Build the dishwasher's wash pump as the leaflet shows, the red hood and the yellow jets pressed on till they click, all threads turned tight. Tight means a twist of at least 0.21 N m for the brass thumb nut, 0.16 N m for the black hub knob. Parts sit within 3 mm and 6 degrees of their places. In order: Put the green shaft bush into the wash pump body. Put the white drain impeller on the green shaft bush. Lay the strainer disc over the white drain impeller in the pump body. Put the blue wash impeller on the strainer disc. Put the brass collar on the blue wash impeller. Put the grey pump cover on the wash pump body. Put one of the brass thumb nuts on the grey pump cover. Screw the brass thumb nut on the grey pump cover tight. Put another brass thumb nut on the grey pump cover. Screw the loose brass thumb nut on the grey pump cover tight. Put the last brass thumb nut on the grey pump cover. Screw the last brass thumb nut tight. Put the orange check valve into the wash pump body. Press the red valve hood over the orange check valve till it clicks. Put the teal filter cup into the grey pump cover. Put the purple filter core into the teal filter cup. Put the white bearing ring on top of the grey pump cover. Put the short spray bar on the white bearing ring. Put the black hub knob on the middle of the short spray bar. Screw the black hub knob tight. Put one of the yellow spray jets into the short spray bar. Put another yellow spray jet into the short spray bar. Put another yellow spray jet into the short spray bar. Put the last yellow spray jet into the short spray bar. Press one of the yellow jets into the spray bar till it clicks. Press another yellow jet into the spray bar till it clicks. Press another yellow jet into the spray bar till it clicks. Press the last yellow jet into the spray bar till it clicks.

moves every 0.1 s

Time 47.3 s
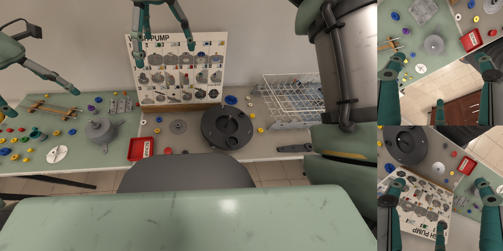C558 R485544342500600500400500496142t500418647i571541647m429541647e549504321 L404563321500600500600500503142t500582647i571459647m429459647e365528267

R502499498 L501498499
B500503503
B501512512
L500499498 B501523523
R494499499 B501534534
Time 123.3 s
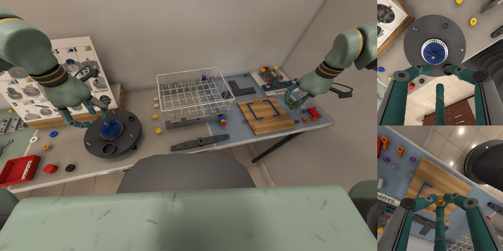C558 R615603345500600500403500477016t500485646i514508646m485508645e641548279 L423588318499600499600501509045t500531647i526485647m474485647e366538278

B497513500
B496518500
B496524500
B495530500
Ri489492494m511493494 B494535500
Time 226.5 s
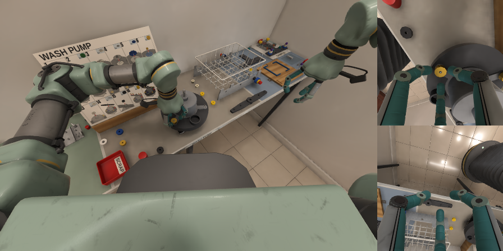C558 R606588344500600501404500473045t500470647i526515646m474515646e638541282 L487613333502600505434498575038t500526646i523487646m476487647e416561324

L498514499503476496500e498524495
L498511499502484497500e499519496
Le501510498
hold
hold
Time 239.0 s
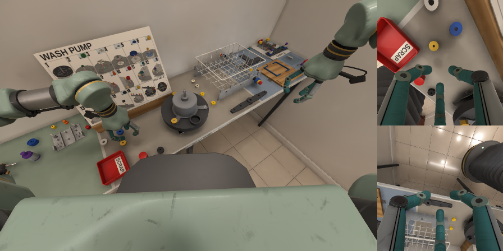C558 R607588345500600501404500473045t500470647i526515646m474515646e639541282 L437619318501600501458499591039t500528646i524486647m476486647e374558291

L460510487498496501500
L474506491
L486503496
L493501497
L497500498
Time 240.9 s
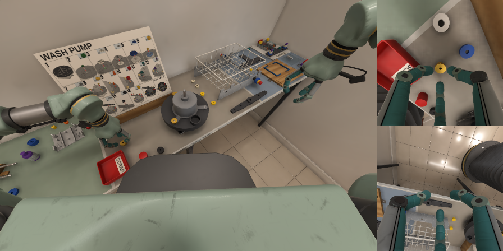C558 R607588345500600501404500473045t500470647i526515646m474515646e639541282 L427630316500600500456500590034t500525646i522488646m479488647e368562280

L500519500i501499500
L500512499
L500506498
L500502499
hold
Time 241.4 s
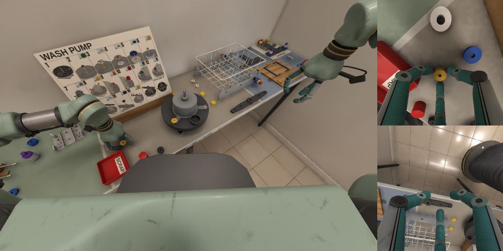C558 R607588345500600501404500473045t500470647i526515646m474515646e639541282 L427636316500600500456500590036t500526646i522487647m478487647e368565280

hold
L499499499
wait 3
Lt500495500i496502500m505503500
L499500498
Lt500495500i496502500m505503500
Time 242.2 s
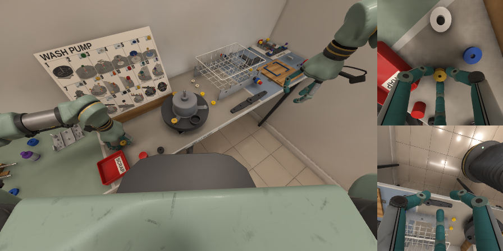C558 R607588345500600501404500473045t500470647i526515646m474515646e639541282 L427637316500600500456500590028t500521646i520489647m481489647e368565280

Lt500495500i496502500m505503500
Lt500495500i496502500m505503500
L499498499t500499500i499501500m502501499
L500489499t500495497i493504496m508504495
L503477500t500490495i487508493m514508492
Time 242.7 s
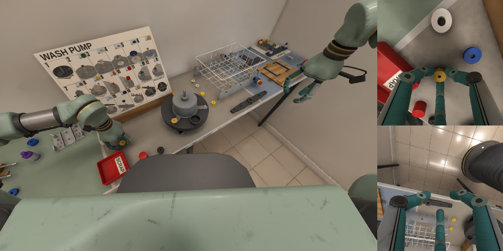C558 R607588345500600501404500473045t500470647i526515646m474515646e639541282 L427635316500600500456500590022t500519646i518490647m484491646e368565279

L513464501t500487493i483510490m517510490
L525457502t500488494i484509491m516509491
L541456505
L554460507t500489495
L564467508
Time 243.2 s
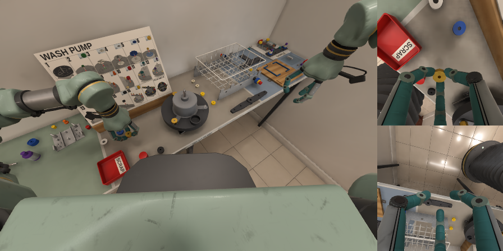C558 R607588345500600501404500473045t500470647i526515646m474515646e639541283 L443617319500600500456500590021t500518646i517490646m485492646e375559292

L568471508500501500500
L569473509500507500500
L568473510500515500500
L567473514500525500500
L565473519500533499500
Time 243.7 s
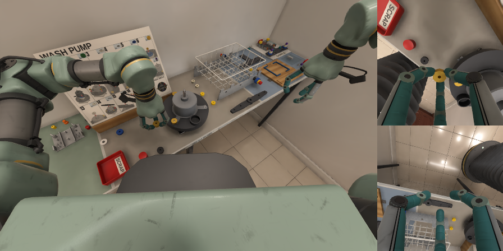C558 R607588344500600501404500473045t500470647i526515646m474515646e639541282 L475605324499600500477500597021t500518646i517490646m485492646e402553318

L563473525500540499500
L560472530500544499500
L558472534500547499500m516507492
L556472537500547499500
L552476538500545499500
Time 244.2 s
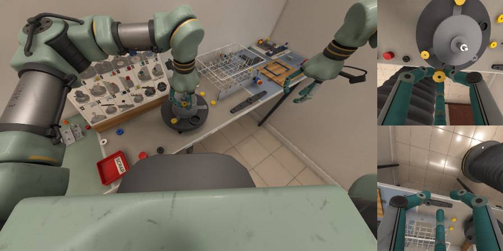C558 R607588344500600501404500473045t500470647i526515646m474515646e639541282 L503592339499600499546501589021t500518646i517490646m485491646e431538328

L548481538501542499500
L542492534501537499500
L536502530501532499500
L528516523501527499500
L520527517501524500500
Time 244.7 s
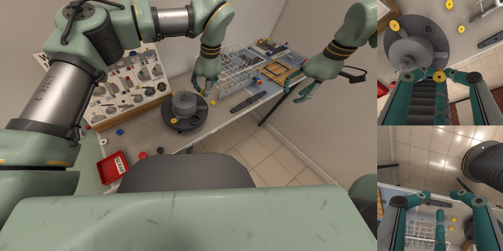C558 R606588344500600501404500473045t500470647i526515646m474515646e638541282 L520593354500600500585501552021t500518646i517490646m485491646e453532328

L512539511501523500500
L506545506501522499500
L502538501500516499500
L500526499500509499500
L499514498501504500500
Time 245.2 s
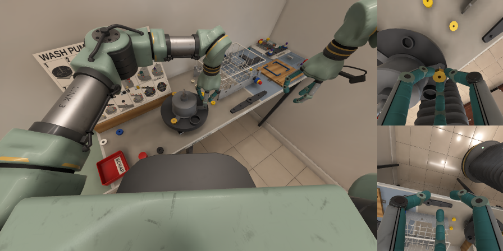C558 R606588344500600501404500473045t500470647i526515646m474515646e638541282 L523610356500600500596500529021t500518646i517490646m485491646e458542329

L499507498
L499502498
hold
hold
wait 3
L498498498
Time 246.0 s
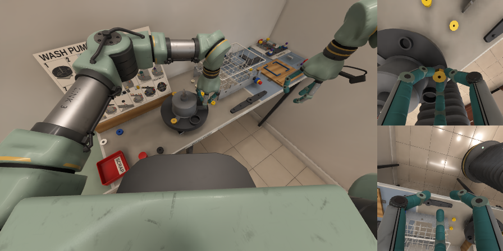C558 R606588344500600501404500473045t500470647i526515646m474515646e638541282 L523611356500600501596500528021t500518646i517490646m485491646e458544329

hold
L498498499
hold
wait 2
Li484510491m516507492
hold
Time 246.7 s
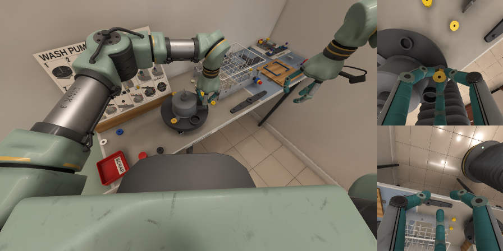C558 R606588344500600501404500473045t500470647i526515646m474515646e638541282 L523611356500600501596500528021t500518646i517490646m485491646e458544329

hold
hold
hold
L499501497
L499504496500500499500
L499505497
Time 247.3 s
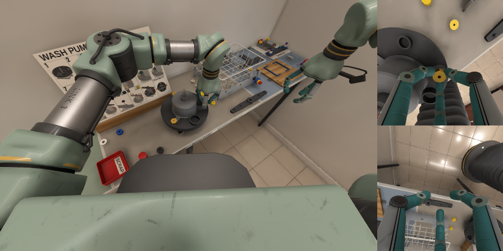C558 R606588344500600501404500473045t500470647i526515646m474515646e638541282 L523612355500600501596500528021t500518646i517490646m485491646e457544329

L499504498
L499503499
L499503498
hold
L499500498
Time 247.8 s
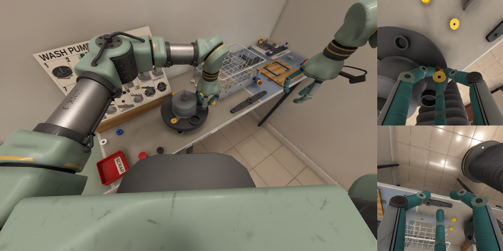C558 R606588344500600501404500473045t500470647i526515646m474515646e638541282 L523614355500600501596499528021t500518646i518490646m485491646e457546330

hold
hold
L498502499
L498505499501501500500
L498504499501507500500
L499501499500515500500
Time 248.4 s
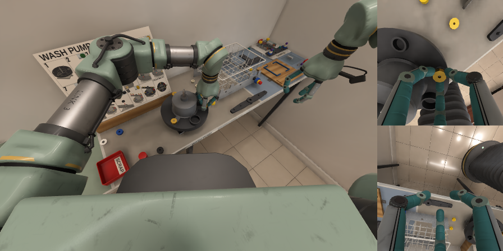C558 R606588344500600501404500473045t500470647i526515646m474515646e638541282 L523616355500600501597499523021t500518646i517490646m485491646e457547330

L499499499500520500500t501489495i483509491
L499499498500522500500
L499499498500522499500
L499499499500521499500
L499499499500514500500
